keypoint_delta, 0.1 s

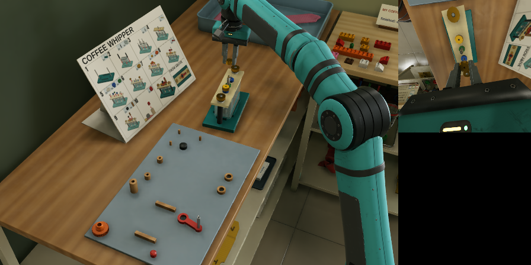R 103 783 1230, -1 100 0, -95 -1 30, 20. Camera 980, 0 67 75, 100 -1 0

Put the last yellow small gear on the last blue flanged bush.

R508527511481499506519500495
